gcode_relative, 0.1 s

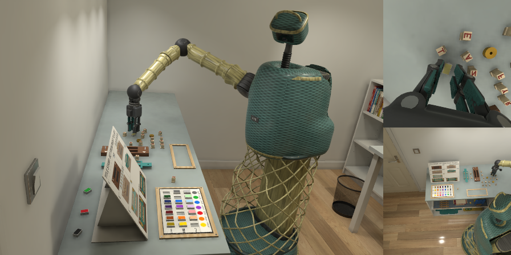R 688 -505 48, 0 0 -100, -43 90 0, 27. Base. Camera 1333 1163 799, -50 -78 -37, -86 50 9

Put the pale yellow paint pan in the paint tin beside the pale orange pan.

G91 G1 X0.0 Y0.1 Z-6.6 A0.0 B0.0 C0.0 S24.6
